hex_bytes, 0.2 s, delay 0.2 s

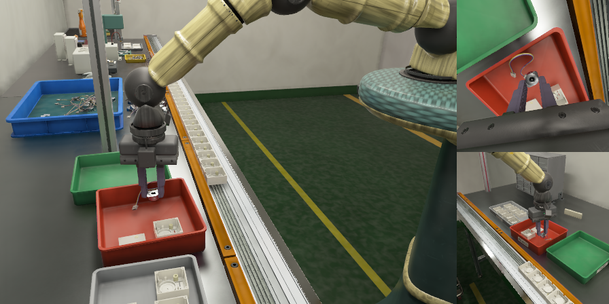R -153 413 681, -1 100 0, 100 1 4, 23. Camera 476, 1 42 91, 100 -2 0

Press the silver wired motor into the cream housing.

7A881F7FA7FE7FC5B9D26
